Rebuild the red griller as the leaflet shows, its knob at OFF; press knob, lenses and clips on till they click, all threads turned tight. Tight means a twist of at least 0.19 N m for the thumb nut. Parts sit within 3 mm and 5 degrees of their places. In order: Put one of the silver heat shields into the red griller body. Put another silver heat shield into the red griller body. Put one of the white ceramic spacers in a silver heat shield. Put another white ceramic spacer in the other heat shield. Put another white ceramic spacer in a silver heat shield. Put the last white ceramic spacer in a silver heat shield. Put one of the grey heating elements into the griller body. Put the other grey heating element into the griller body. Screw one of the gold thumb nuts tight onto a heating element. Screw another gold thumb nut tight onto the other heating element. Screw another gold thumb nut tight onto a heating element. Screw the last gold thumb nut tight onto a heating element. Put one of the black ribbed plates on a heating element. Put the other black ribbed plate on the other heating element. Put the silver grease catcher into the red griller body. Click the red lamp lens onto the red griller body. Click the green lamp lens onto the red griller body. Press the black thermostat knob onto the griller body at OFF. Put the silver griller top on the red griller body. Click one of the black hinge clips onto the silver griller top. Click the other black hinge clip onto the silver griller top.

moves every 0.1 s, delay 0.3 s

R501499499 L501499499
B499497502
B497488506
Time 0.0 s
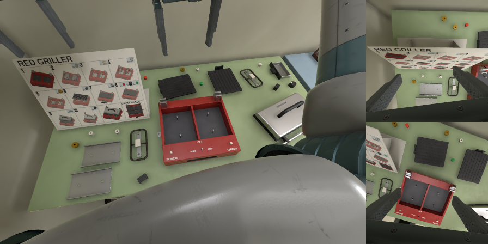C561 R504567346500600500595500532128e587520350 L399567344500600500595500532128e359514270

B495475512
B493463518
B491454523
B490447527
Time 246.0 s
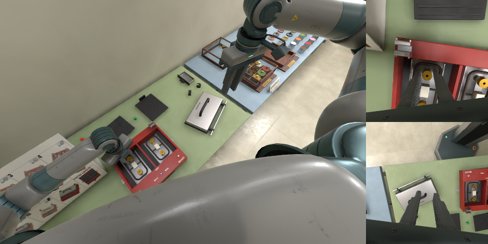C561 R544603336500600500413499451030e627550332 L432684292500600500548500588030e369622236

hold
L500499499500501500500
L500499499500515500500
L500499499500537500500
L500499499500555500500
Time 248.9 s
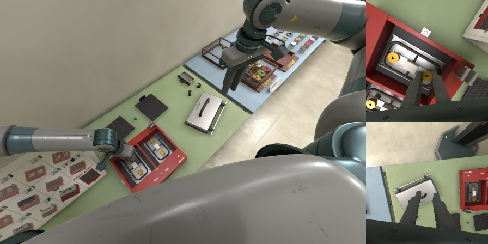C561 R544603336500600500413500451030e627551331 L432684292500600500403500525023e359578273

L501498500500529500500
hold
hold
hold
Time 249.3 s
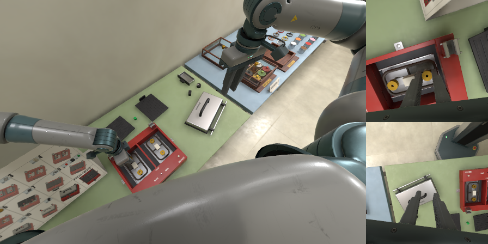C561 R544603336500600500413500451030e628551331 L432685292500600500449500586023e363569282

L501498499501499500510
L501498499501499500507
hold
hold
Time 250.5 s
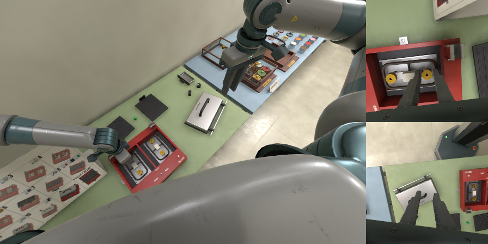C561 R544603336499600500413499451030e627551331 L432684292500600500423500564030e361573278

L500500499500439500500
L499499499500439500500
L499499499501439500500
L499499499501439500500e499519483
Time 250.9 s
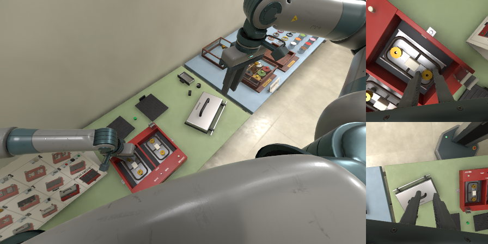C561 R544603336500600500413499451030e628551331 L432684292500600500400500492030e358582270

L500500499501439500500
L500500499500439500500
L500500499500439500500
L500499499500439500500
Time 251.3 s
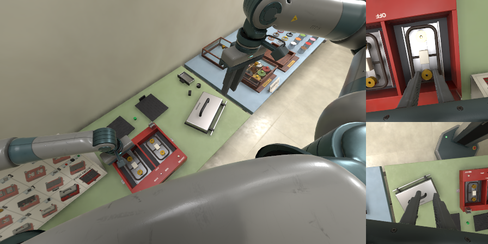C561 R544603336500600500413499451030e628551331 L432684292500600500434500424030e357590262

L500499499500439500500
L500500499500439500500
L500500499500439500500e505518486
L500500499500439500500
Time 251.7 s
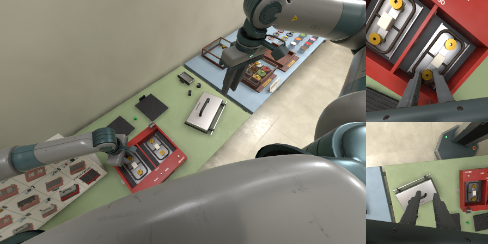C561 R544603336500600500413499451030e628551331 L432684292500600500506500400030e358598256

L500499499500440500500
L500500499500440501500
L500500499500439501500
L500500499500439500500
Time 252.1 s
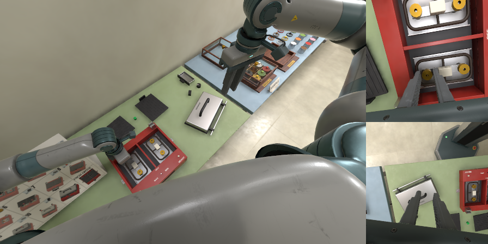C561 R544603336500600500413499451030e628551331 L432684292500600500574500433030e359605250

L499499498501439500500e509518484
L499499498501439500500
L500499499500439500500
L500500499500439500500
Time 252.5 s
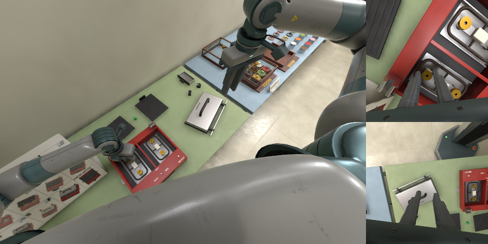C561 R544603336500600500413499451030e628551331 L432684292500600500600500503030e363613244

L500500499500444500500
L499500499500463501500
L500500499500483500500
hold
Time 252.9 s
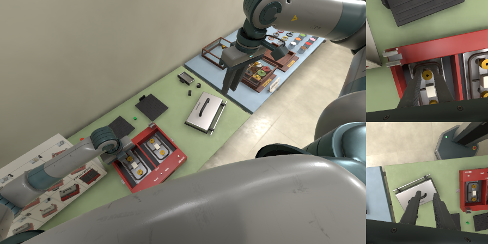C561 R544603336500600500413499451030e628551331 L432684292500600500569500572030e367620238

L500499499501499500485
hold
hold
hold
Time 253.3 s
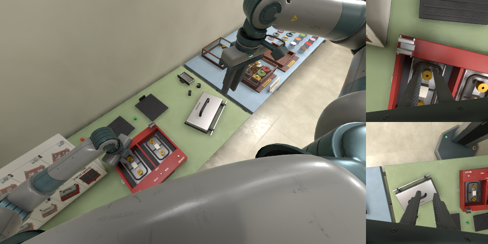C561 R544603336500600500413499451030e627551332 L432684292500600499542500591030e370624235

L500499499500505500492e497496505
L500499499500523500500e492489510
L500499499500542500500
L500499499500554500500
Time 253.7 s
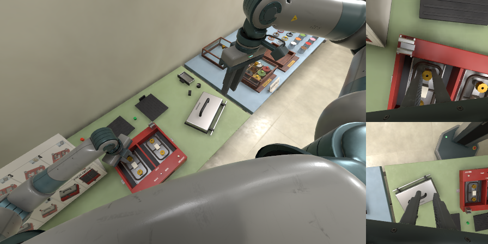C561 R544603336500600500413499451030e627551331 L432684292500600500542500591023e370624235

L500499499500558500500
L500499498500558500500
L500499498500559500500e488478518
L500499498500559500500
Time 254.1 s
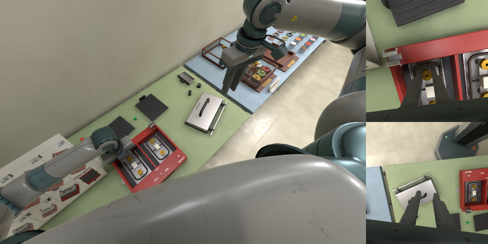C561 R544603336500600500413500451030e628551332 L432684292500600500581500558023e366619239

L499499498500559500500
L499499498500558500500
L499499498500558500500
L499499498500558501500e493479519
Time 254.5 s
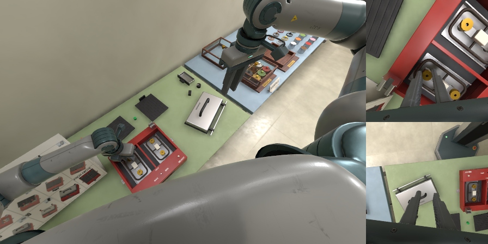C561 R544603336500600500413500451030e627551331 L432684292500600500599500487023e362611244

L499499499500559501500
L499499499500559500500
L499499499500559500500
L499499499500558500500
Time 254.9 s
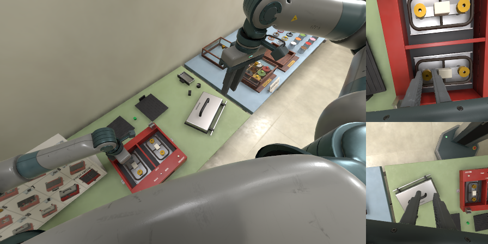C561 R544603336500600500413499451030e627550331 L432684292500600500565500424023e359604250

L499499499501558501500
L499499499501558500500
L499499499501556500500e499478518
L499499499500547500500
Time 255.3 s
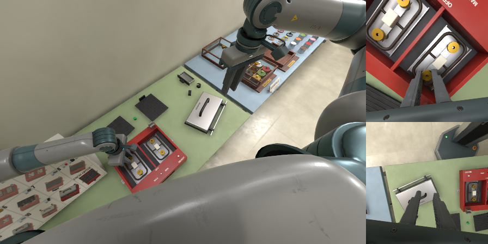C561 R544603336500600500413500451030e627550331 L432684292500600500496500400023e358597256

L499499499500536500500
L499498500500529500500
L499498500500527500500
L499498500501526500500
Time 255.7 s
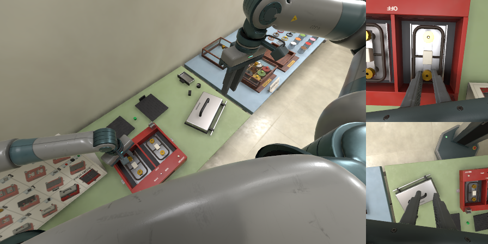C561 R544603336500600500413500451030e627551331 L432684292500600500436500423023e357591262

L499498500501526500500
L499498500501526500500
L499498500501527500500
L499498500501527500500
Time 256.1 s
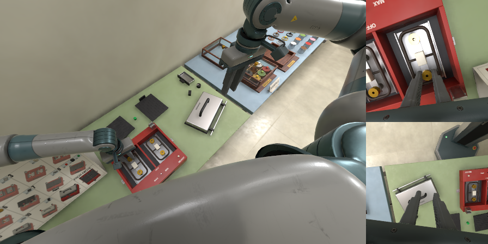C561 R544603336500600500413499451030e627551331 L432684292500600500414500449023e357587265

L500498500501527500500
L500498500501526500500
L500498500501525500500
L500499499500500500500
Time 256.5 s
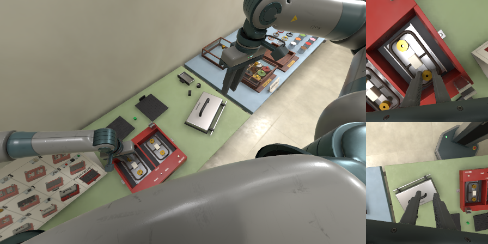C561 R544603336500600500413499451030e627551331 L432684292500600500402500480023e357584268

hold
hold
hold
hold
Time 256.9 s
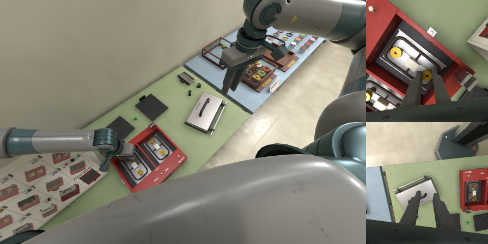C561 R544603336500600500413500451030e628551331 L432684292500600500400500497023e358581270

L500499499500500500500
L500499499500504500500
L500499499500508500500
L500499499500508500500
hold
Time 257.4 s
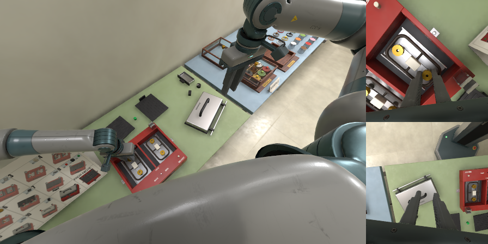C561 R544603336500600500413499451030e628551331 L432684292500600500400500493023e358582270

hold
hold
hold
hold
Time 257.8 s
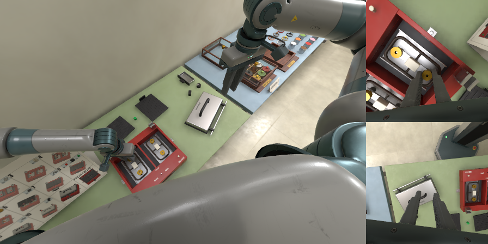C561 R544603336500600500413499451030e628551331 L432684292500600499400500500023e358581270

L499500498
hold
hold
L499500498500508500500
L499500498500514500500
L499500498500513500500
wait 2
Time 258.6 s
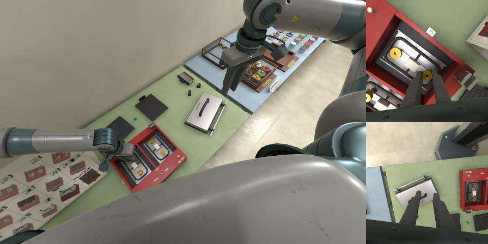C561 R544603336500600500413499451030e627551331 L432684292500600500400500505023e358581270

hold
L499500498500502500510
L499500498500501500506
hold
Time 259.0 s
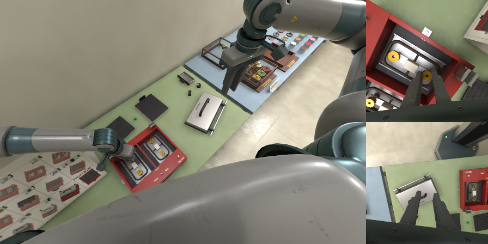C561 R544603336500600500413499451030e627551331 L432684292500600500401500513023e358580271

hold
hold
hold
L500497500
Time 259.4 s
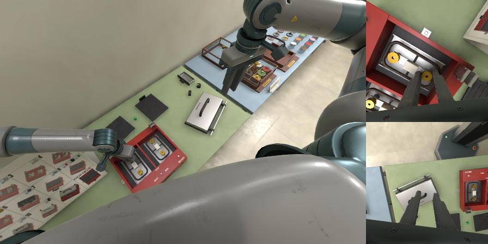C561 R544603336500600500413500451030e628551331 L432685291500600499401500514029e358580271

L500486500
L499472500
L493456503499496499500
L484446507498490497500
L469449516495481495500
L457458523492473493500
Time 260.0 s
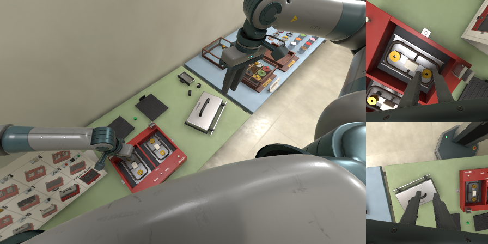C561 R544603336500600500413499451030e628551331 L432680292500600500401500514029e358577271

L448469529489467492500
L443475532487464492497
L442478533486463494500
L443480533486464495500
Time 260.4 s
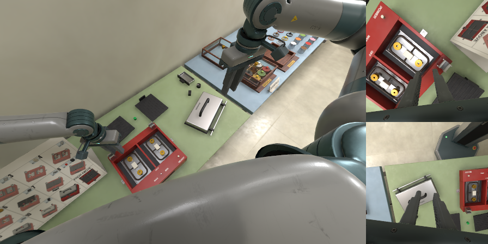C561 R544603336499600500413499451030e627551331 L422663297506600495400505493029e349563263

L447487530486467496500e501493504
L454498526486471497500e505501511
L465513520489479499500e508511515
L477525512493486500500e509517516
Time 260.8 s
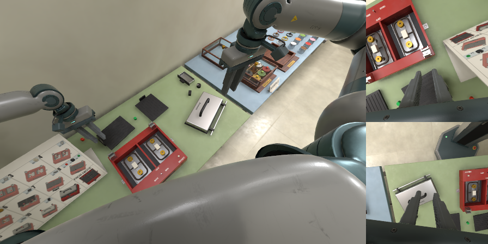C561 R544603336500600500413500451030e628551331 L402654309519597484415509448026e344557255

L488533505e509519515
L496534501499497501500
L499534500
L500533499
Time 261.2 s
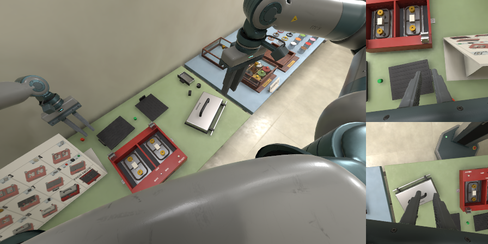C561 R544603336500600500413500451030e628551331 L388657317529593477434501425026e346559258

L500528499
L500521499
L501511499
hold
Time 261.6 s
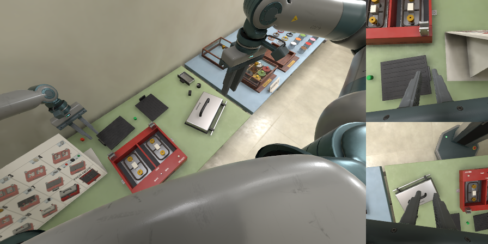C561 R544603336500600500413500451030e628551331 L386670318529593476436500423026e349566261

hold
hold
hold
L500509497
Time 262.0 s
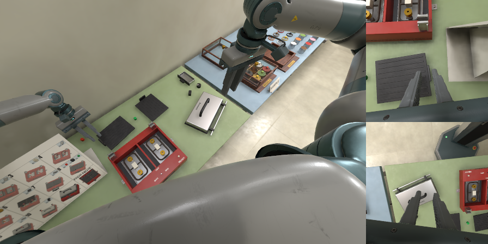C561 R544603336500600500413500451030e628551331 L386676318529593476436500423026e350569262

L499519496500499500500e505510505
L499528495e507515506
L499529495500499500500e508517507
L500526496
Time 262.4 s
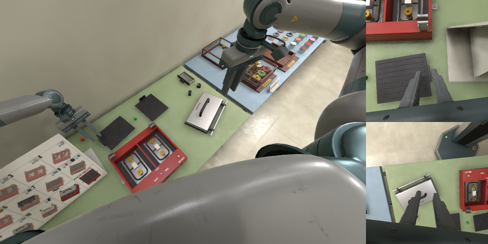C561 R544603336500600500413500451030e628551331 L386676318529593477436500423026e350570262

L501520497
L501511499
L500505499
hold
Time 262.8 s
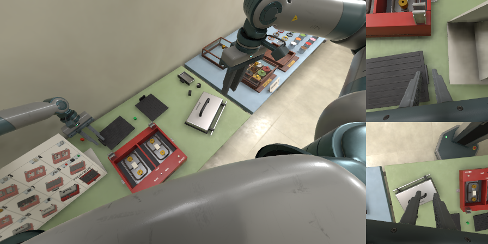C561 R544603336500600500413500451030e628550331 L386687317529593476437500422026e352575264

L500499499500500500474
hold
hold
hold
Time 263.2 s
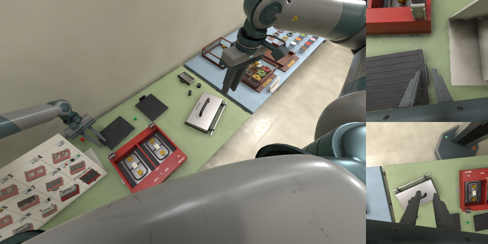C561 R544603336500600500413500451030e628550331 L386690317529593477437500422026e353577264

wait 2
L500486499
L500471499
L501448500e488470493
L502432499e485464488
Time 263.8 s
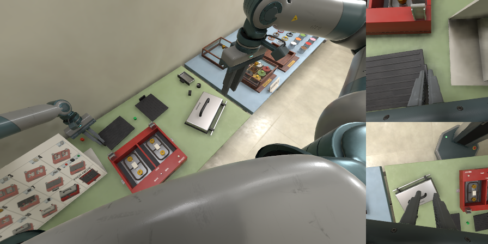C561 R544603336500600500413500451030e628550331 L386690317529593476437500422007e353577264

L504423499501499499500e484459484
L509424497501497499500e486462484
L523437493501490501500e489470485
L540453489501484502500e491476485
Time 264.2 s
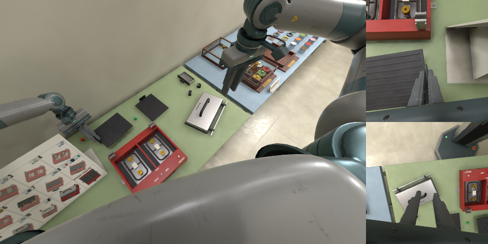C561 R544603335500600500413500451030e628550331 L386675316528593476437499422007e350568261

L556474485502477503500e495486491
L566490482502474503500e499496498
L571500480502472502500e502503504
L572503481502472501500e505507511
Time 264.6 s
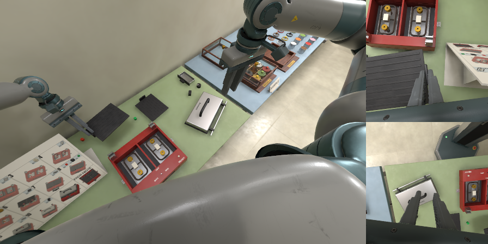C561 R544603336500600500413500451030e628551331 L393653315527594480446498416007e345556255

L571504481503472500500e508514515
L570504480502472499500e509531513
L569503480503472498500e514546513
L569504480503471497500
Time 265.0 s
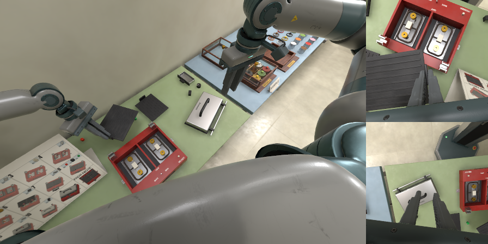C561 R544603336500600500413500451030e628551331 L417651309526596492478498402007e345555256

L570504480503471497500
L571504480503471496500
L572504481503471495500
L570506481503472495500
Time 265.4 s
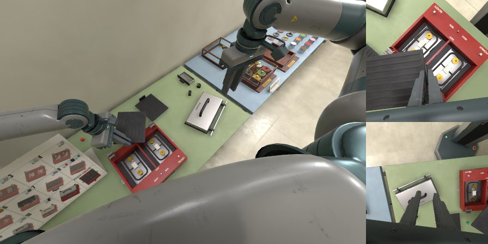C561 R544603336500600500413500451030e628551331 L442654302526596504515500401007e350569263

L563509483503474494500
L553514485503478495500
L537521488502485496500
L522528492502491498500
